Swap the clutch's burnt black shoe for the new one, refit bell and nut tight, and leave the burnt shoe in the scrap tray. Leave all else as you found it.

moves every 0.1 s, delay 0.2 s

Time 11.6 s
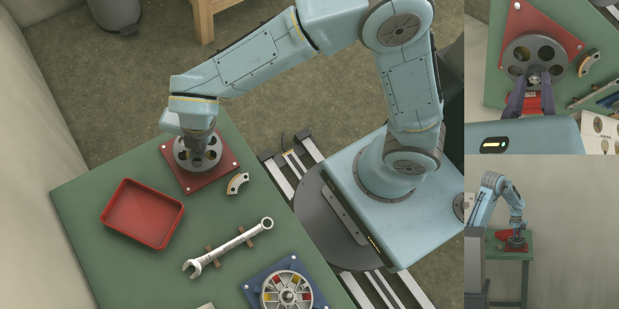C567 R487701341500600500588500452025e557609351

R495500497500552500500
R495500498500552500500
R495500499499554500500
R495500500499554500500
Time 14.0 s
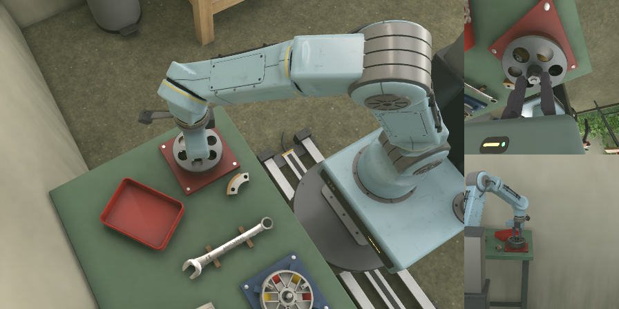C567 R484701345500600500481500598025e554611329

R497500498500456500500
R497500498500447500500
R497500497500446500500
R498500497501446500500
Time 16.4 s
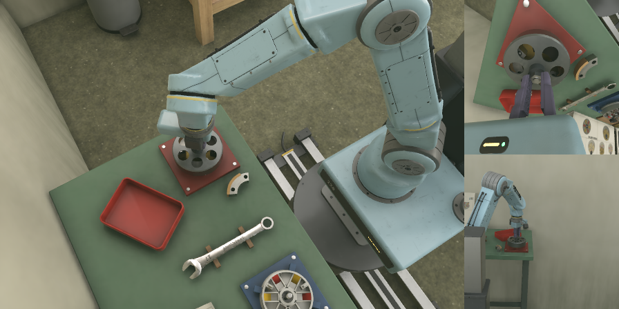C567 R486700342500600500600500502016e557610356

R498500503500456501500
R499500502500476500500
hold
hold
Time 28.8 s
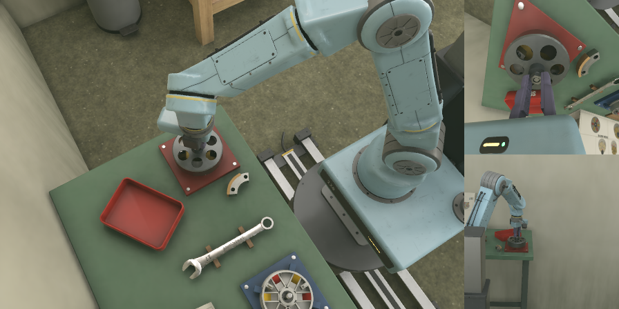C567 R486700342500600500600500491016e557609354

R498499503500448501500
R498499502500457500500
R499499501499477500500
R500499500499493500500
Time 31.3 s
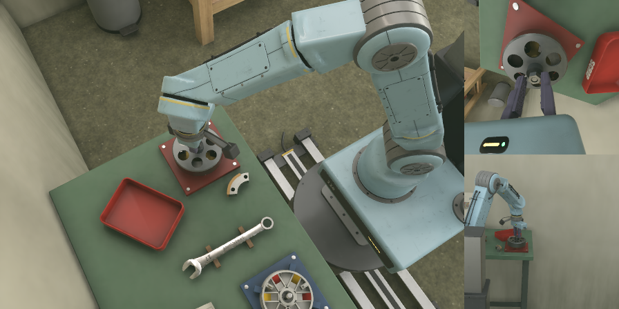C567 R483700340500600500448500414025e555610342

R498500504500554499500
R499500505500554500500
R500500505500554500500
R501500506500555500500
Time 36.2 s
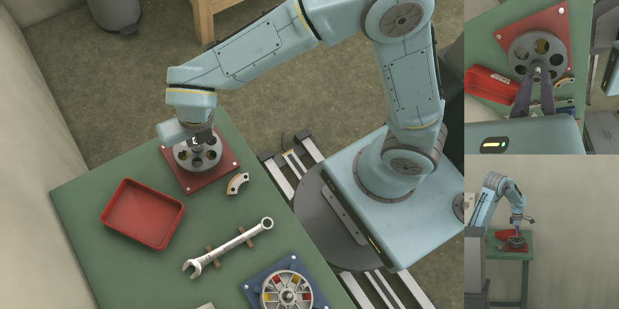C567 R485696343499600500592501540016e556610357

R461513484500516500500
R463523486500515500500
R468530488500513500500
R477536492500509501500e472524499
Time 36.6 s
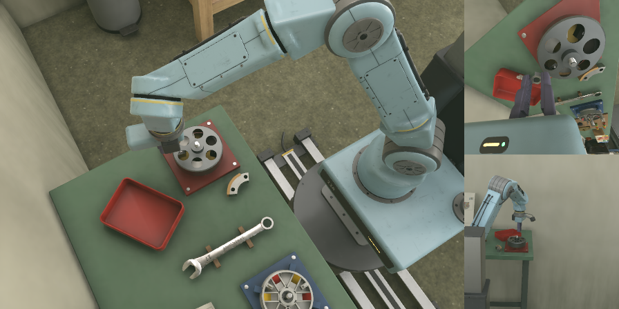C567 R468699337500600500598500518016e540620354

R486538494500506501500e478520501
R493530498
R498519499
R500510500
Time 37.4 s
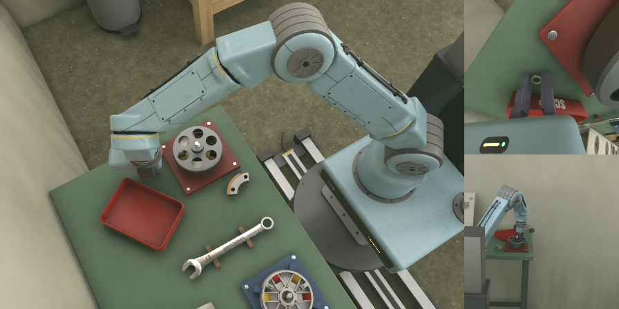C567 R459718333500600500600500506016e529630353

R500501500500500500522
hold
hold
hold
hold
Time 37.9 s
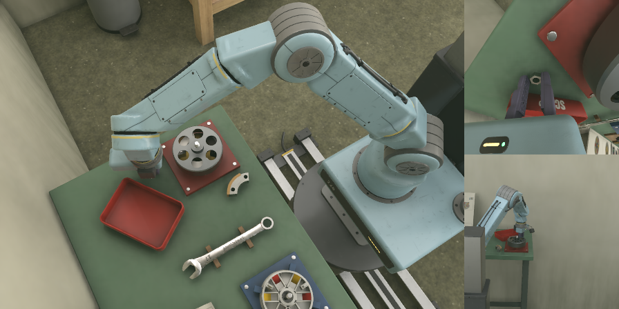C567 R459719333500600500600500506032e529630353

hold
R501498500
R502496500
R502493500
R501490500
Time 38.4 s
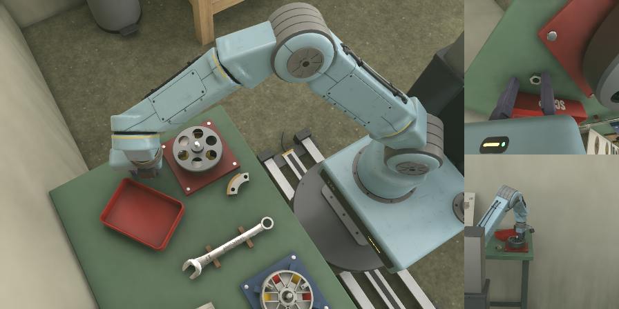C567 R459718333500600500600500506038e529629353

R503479502501497502500
R506465504503491507500
R511461506505485512500
R515467509508479515500
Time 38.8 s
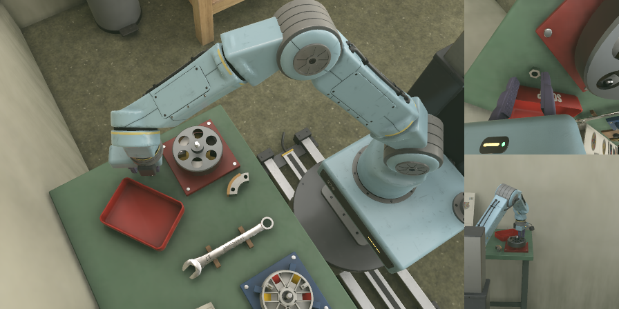C567 R460711334497600501600503509038e535624353

R517476511511476517500
R518482511513476517500
R518487510515477517500
R517490511517477516500
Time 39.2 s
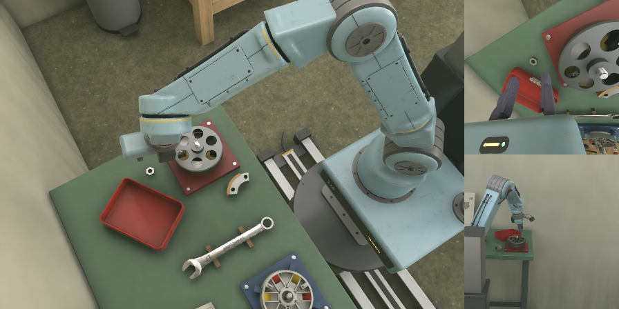C567 R467698338473596510589521541038e554611352

R516493509517481514500
R513496508514485511500
R511498506512488509500
R509498507512489508500
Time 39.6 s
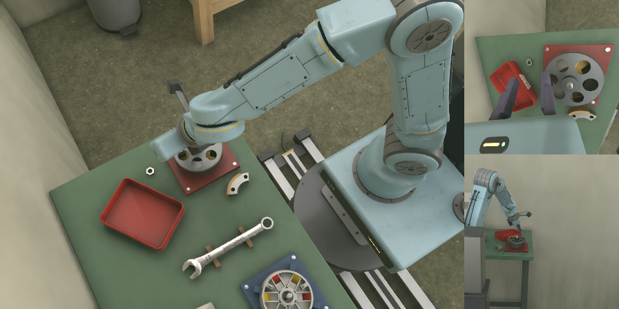C567 R474694342448583519565524572038e568604346

R509498505512490507500
R509500505511492506500
R509501505511492506500
R508500505511492507500
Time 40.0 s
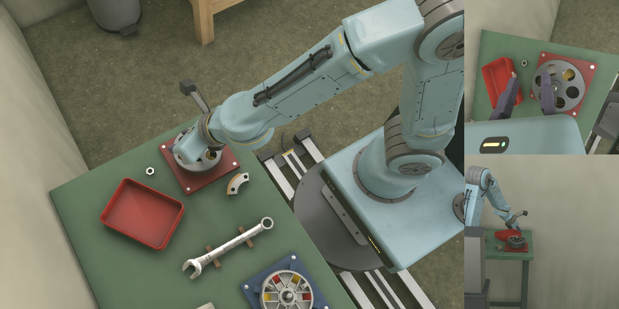C567 R479693344435573524550517585038e573602343

R508503505512492507500
R509507505513492507500
R507508504511494505500
R503504501505497503500
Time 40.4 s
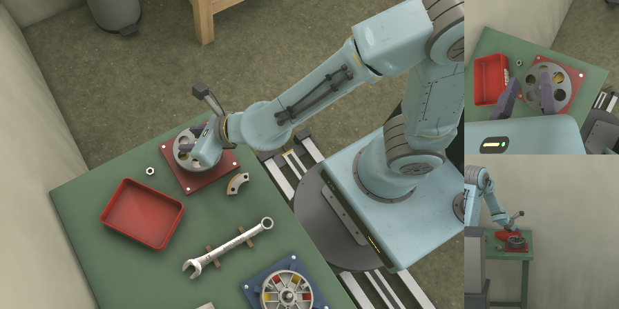C567 R483694347426562527538506592038e574602342

hold
hold
R500506500
R501512500
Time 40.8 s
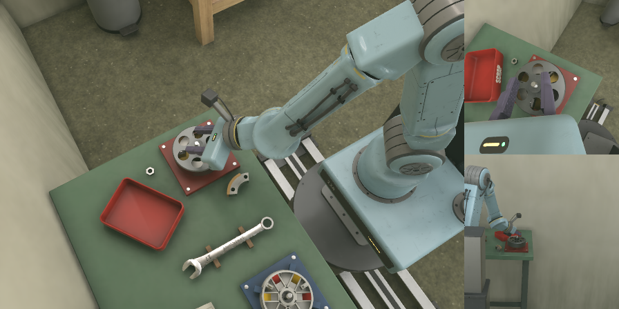C567 R484696347423557528534500594038e573602343

R500515499
R500513499
R500510498
R500505498
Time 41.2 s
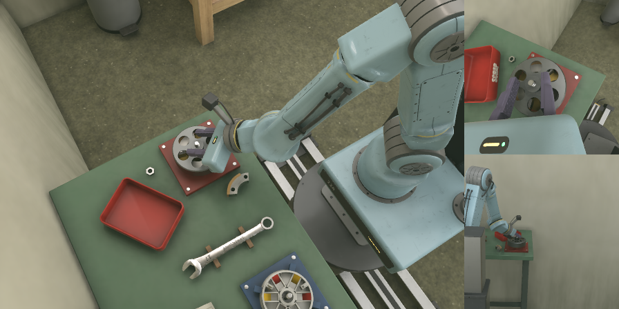C567 R484701347423557528534501594038e568604343

R499502498
hold
hold
hold
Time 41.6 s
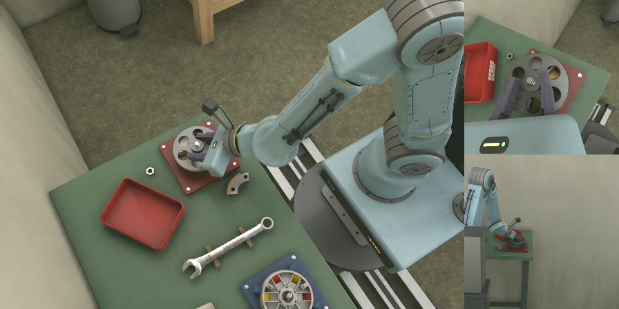C567 R484703346423557528534500594038e566605343

R500500500500500500462
hold
hold
hold
hold
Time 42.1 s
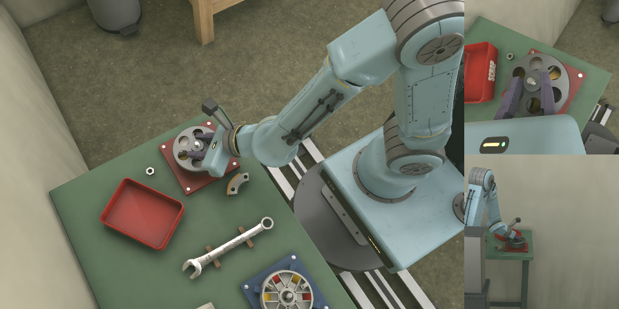C567 R484703346423557528534500594027e566605343

hold
R500498500
R500493500
R500485500500500500500
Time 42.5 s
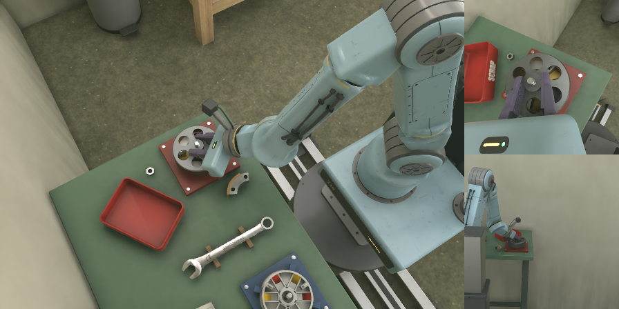C567 R484703346423557528534500594027e566605343

R501478500
R501472500
R500468500
R496471490500497501500
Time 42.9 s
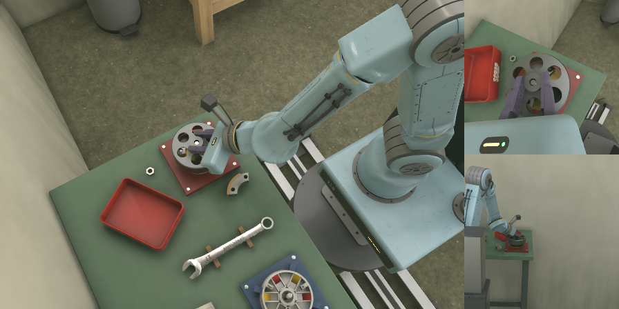C567 R484696346423557528534500594027e574602342

R487478471500493501500
R480487456500490500500
R477492450500488500500
R477496451500488501500
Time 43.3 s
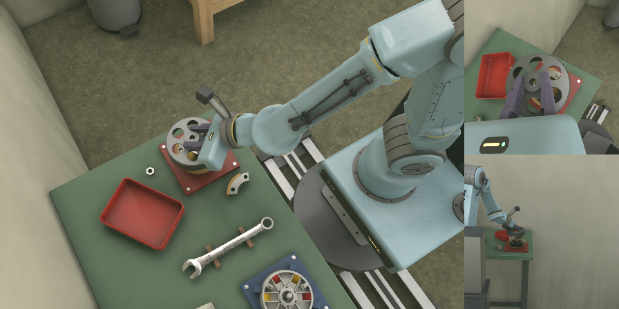C567 R481686341421557524530500595027e580601341

R477498451500487501500
R477500449500487500500
R478502451500488500500
R478504451499487500500
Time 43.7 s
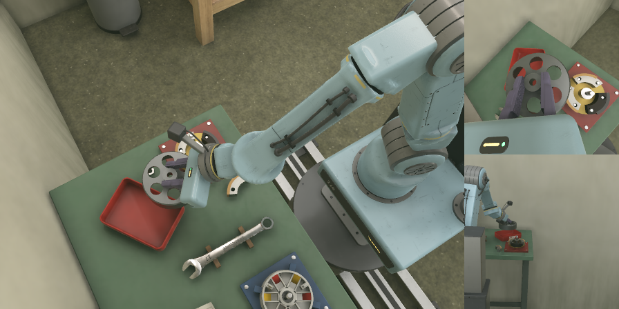C567 R469684317418557508509500600027e569604336

R478505452499487500500
R478507452500488501500
R479511452500488501500
R480517455500489500500
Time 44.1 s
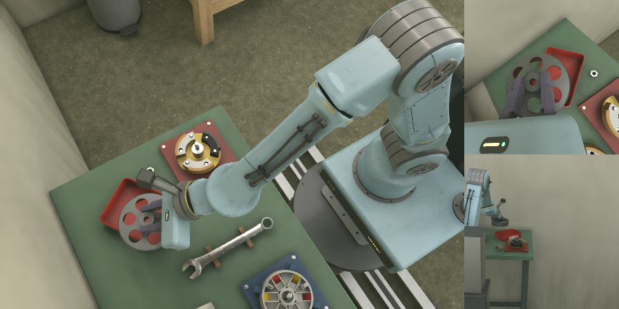C567 R459687295418557492491500600027e556610331

R483525462500490500500
R488528474500493501500
R495523490499497501500
R499518498499499500500
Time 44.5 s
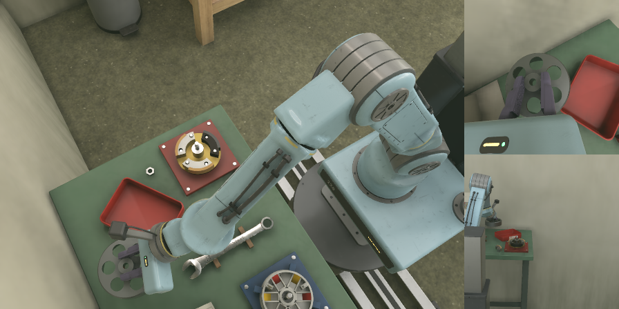C567 R451696277420557480475499597027e543619326

R501517501
R501517501
R500514501
R500510500
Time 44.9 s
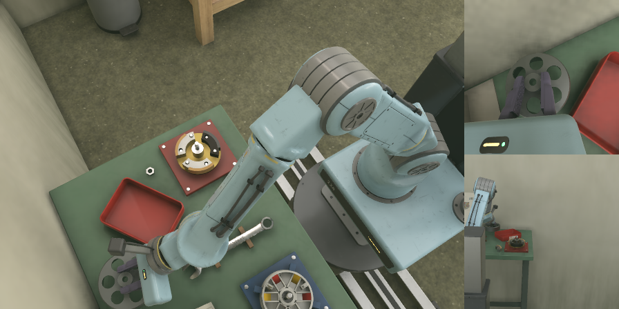C567 R450705275421557478474500596027e537623326

R500506500
R501503501
hold
hold
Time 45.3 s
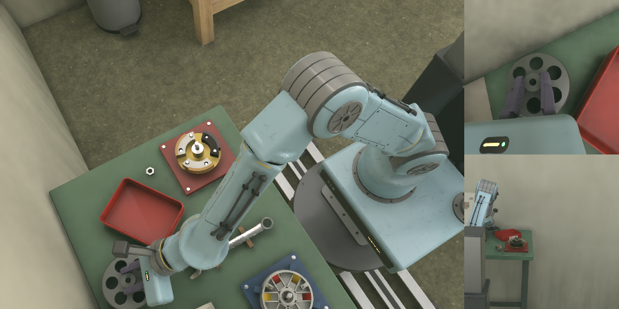C567 R450709275421557478474500596027e535625327

R500499500
hold
R500500500500500500510
R500500500500500500507
hold
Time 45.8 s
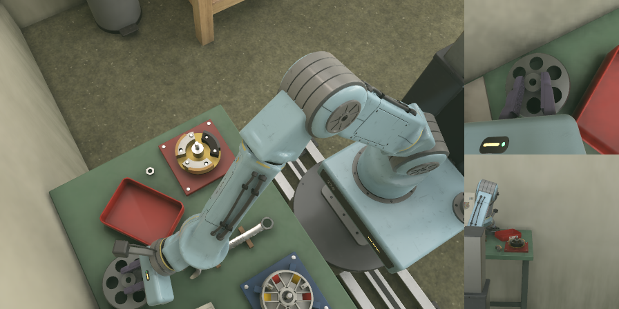C567 R450709275421557478474500596031e535625327

hold
R500499501
R500497502
R500492502
R500488501
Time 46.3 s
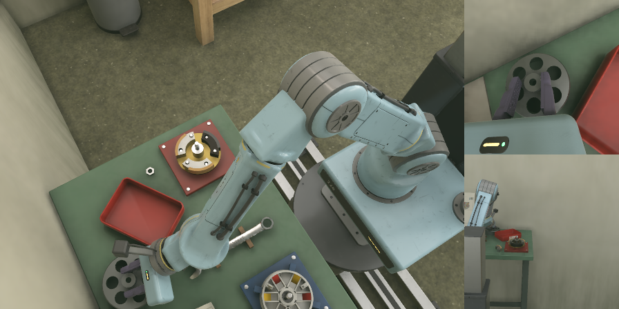C567 R450709276421557478474500596034e536624327

R505484511500506500500
R516479529500517499500e527480498
R526479543500526499500
R529486550500530499500
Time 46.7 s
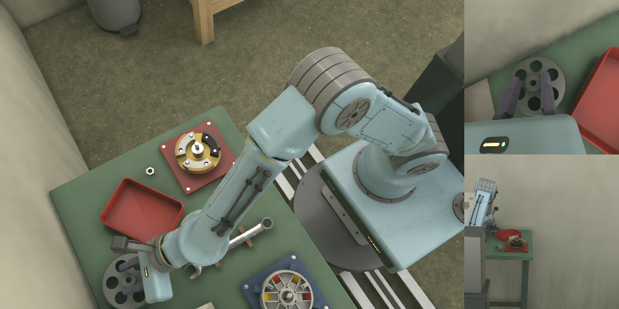C567 R452703280419557484480500598034e543619327

R531492553500531498500
R532493553500531498500
R533494553500532499500
R534496552500532499500
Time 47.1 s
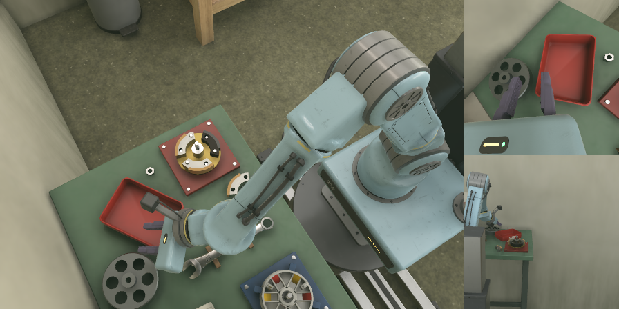C567 R465697301421559519524501597034e555611326

R534497553500532498500
R534497552500532498500
R534498552499532499500
R536499552499533499500
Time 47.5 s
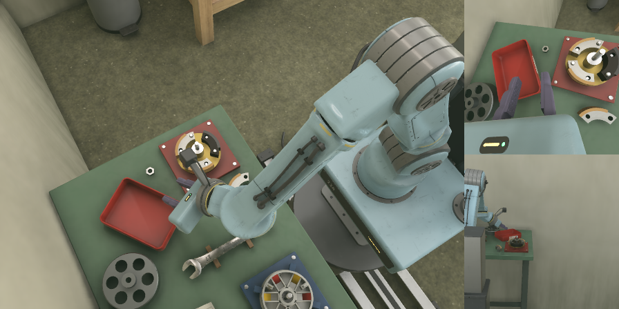C567 R479695324439560552565501576034e562608328

R532500546499530499500
R526502536500523499500e499499509
R518502524500515499500
R507501511500507499500
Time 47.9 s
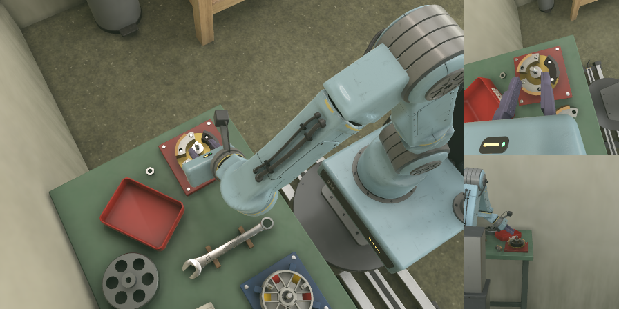C567 R494694344468562572592501540034e564606332

hold
hold
hold
R500506500500499500494
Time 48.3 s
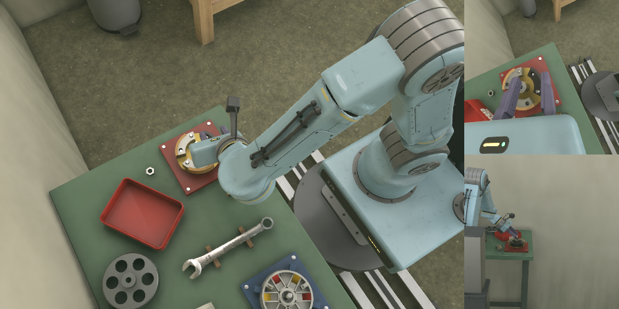C567 R497695348476562575595500531034e564606333

R500513499
R499516499500499500500
R498517500
R499517500
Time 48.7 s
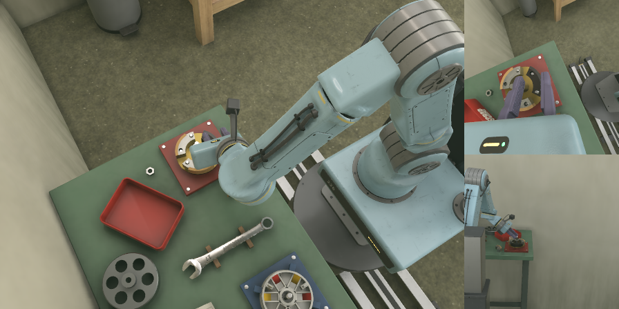C567 R497698348475562575595500532028e561607332

R499515500
R500512500
R500509500
R500507500
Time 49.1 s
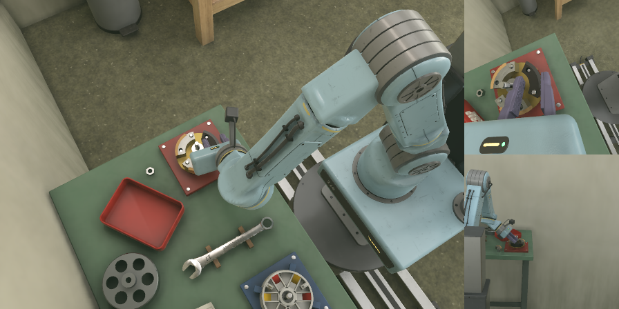C567 R496705348475562574595500532028e556610331

R500504500
R500502500
hold
hold
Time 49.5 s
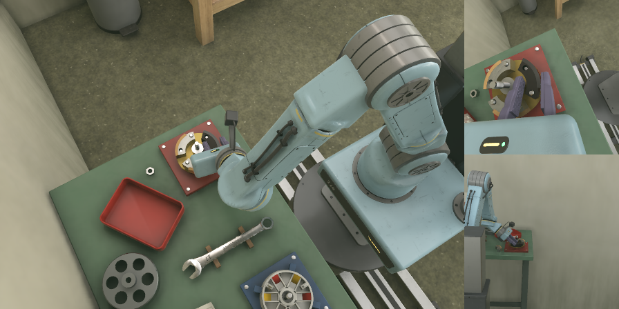C567 R496708348475562574595500532028e554611330

hold
R499500499500500500472
R498500499
R498500499
hold
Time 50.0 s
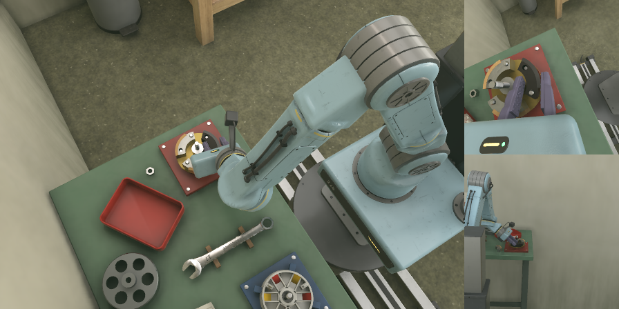C567 R496708348474562574595500532024e554611330

hold
R500499501
R500494501
R500488501
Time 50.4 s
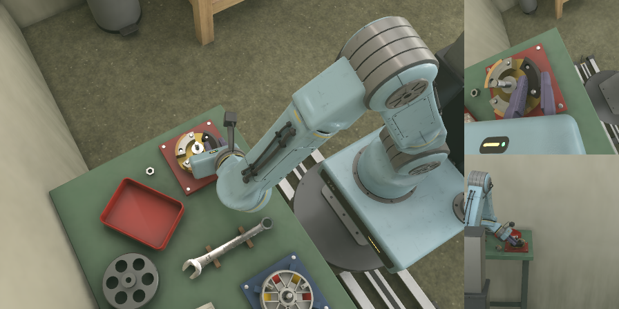C567 R496708348474562574595500532022e554611330

R501481500
R500475499
R494464493500496501500
R487455485501490500500
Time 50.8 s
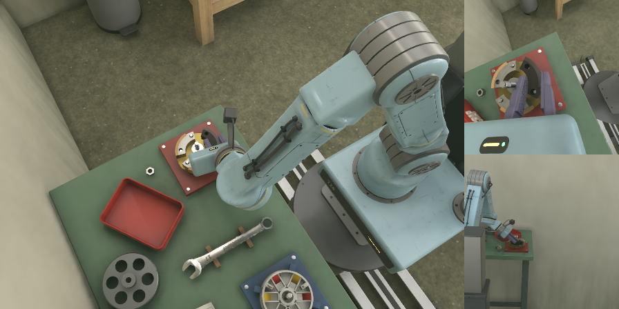C567 R496702348475562574595500532022e560608331

R477458473501483500500
R469470463500477500500
R463483456500472500500
R463495455500471501500
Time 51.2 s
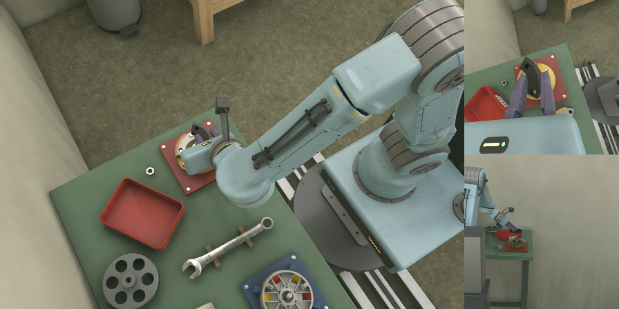C567 R488685339461562568587500550022e568605332

R462507454500472501500
R464517455500473501500e477510496
R470530462500476500500
R476539470500481500500
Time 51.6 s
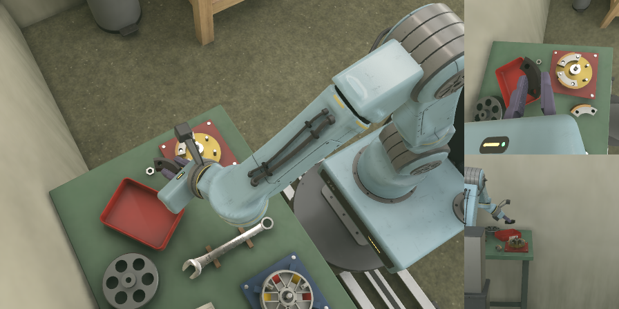C567 R472684319436561547559500581022e561607329

R486540480500488500500
R493535490499493500500
R498520498
R500508500
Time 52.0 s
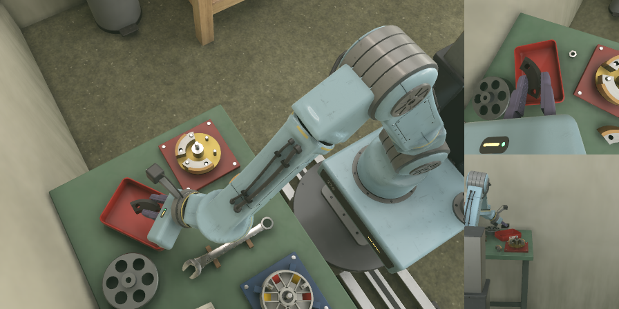C567 R463699308427561530538499593022e550614326

hold
hold
R501507501
R502514501
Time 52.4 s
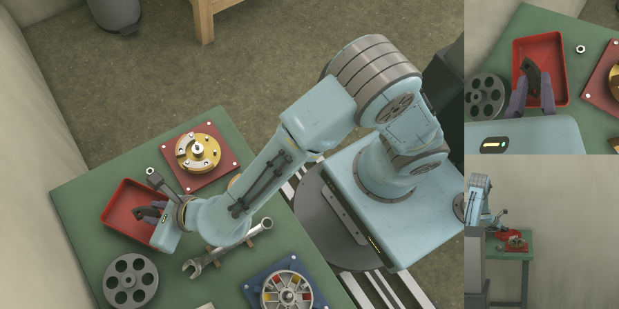C567 R462703308426561528536500593022e549614326

R501518500
R500517500
R500515500
R500511500
